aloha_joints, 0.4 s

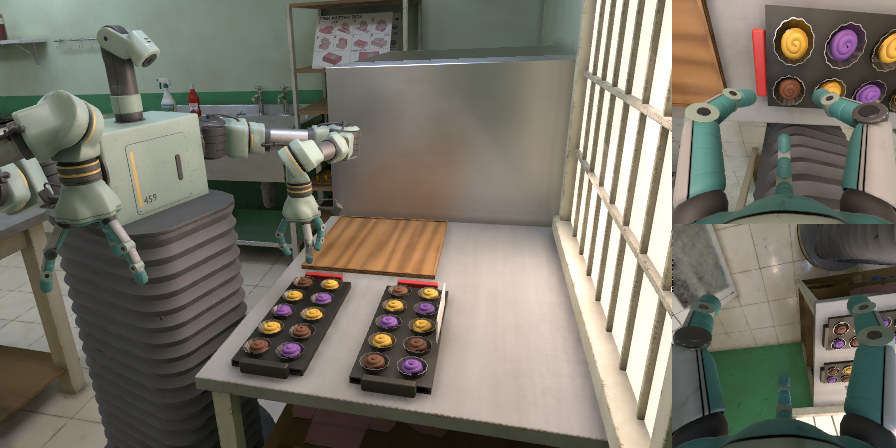R joints 115 69 -87 129 -114 131 127, 331 -322 279, 0 0 -100, 37 93 0, 142, tips 0 -82 147, 71 41 147, -71 41 147. L joints 80 48 -84 136 -134 115 8, 351 193 108, 0 0 -100, 76 -65 0, 72, tips 0 45 147, 38 -22 147, -38 -22 147. Torso joints 337. Base. Camera 1075 -744 623, -52 78 -35, 84 54 -5
[1.400, 0.840, -1.458, 2.368, -2.335, 2.015, 0.145, 0.51, 0.000, 0.045, 0.147, 0.038, -0.022, 0.147, -0.038, -0.022, 0.147, 1.999, 1.205, -1.521, 2.258, -1.989, 2.284, 2.222, 1.00, 0.000, -0.082, 0.147, 0.071, 0.041, 0.147, -0.071, 0.041, 0.147, 0.337, 0.000, 0.000, 0.000]

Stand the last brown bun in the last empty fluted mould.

[1.514, 1.076, -1.437, 2.323, -2.212, 2.029, -0.135, 0.52, 0.000, 0.045, 0.147, 0.039, -0.023, 0.147, -0.039, -0.022, 0.147, 1.999, 1.205, -1.521, 2.258, -1.989, 2.284, 2.222, 1.00, 0.000, -0.082, 0.147, 0.071, 0.041, 0.147, -0.071, 0.041, 0.147, 0.337, 0.000, 0.000, 0.000]
